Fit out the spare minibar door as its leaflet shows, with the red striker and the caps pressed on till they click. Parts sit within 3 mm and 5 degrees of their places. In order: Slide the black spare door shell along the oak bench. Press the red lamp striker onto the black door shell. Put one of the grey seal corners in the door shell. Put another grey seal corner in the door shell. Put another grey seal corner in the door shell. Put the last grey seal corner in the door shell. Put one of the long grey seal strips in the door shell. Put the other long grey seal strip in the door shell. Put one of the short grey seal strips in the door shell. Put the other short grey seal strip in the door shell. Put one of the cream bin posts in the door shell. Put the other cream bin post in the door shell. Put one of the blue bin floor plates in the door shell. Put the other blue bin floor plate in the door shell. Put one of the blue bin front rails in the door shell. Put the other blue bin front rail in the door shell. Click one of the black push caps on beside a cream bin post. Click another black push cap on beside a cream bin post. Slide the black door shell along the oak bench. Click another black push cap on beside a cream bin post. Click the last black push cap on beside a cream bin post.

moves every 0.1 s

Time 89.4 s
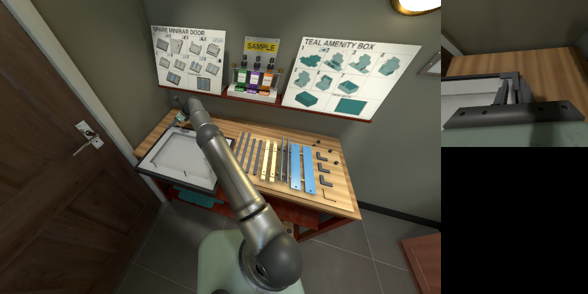C549 R427655437432571521529500596025e491597341

R545474478499492497500
R554486474499491495500
R558494472499489494500
R559499471498488493500
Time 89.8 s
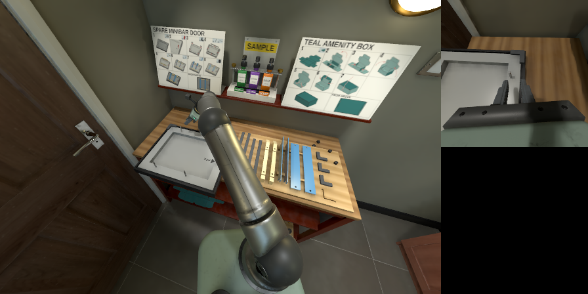C549 R448649427434574512517499599025e496576335

R560501471498487493500
R560501471499487493500e515480494
R560502471499487493500e514483494
R560502471500486493505e515484495
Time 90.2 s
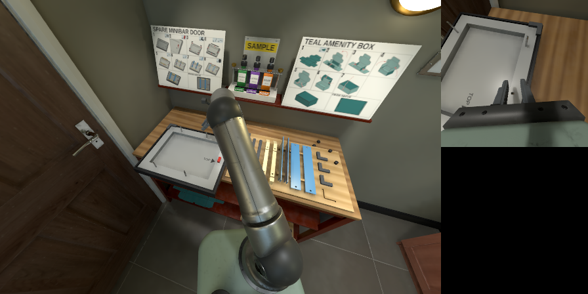C549 R474649414441581499498499600025e504565332

R562501472500485492500e515485496
R562502472500485492500e515486496
R561502472501485492500e514487495
R562502472501484492500e514488495
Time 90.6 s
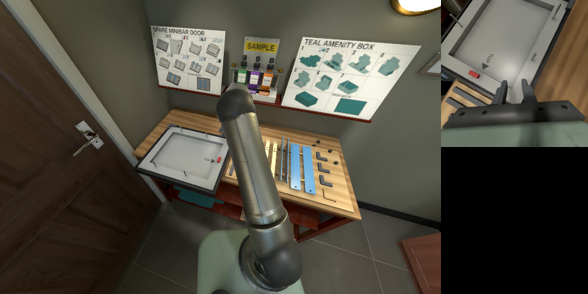C549 R504650400453588488473499596030e510558330

R561502472502484492500e514489495
R562502473502485492500e514489494
R562501473503485492500e514489494
R562501473503484492500
